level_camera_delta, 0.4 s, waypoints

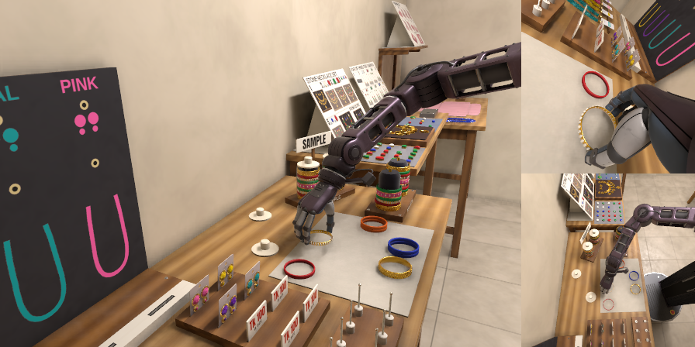R 114 416 778, 0 100 0, -82 0 -58, 61, tips 13 3 105, 18 77 105, 4 76 105, -11 72 103, -23 71 93. Base. Camera 454, -1 32 95, 100 4 0

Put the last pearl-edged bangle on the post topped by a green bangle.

R560443552500500500485t501510500i500491500m500499500r500500500l500502499 B500500500
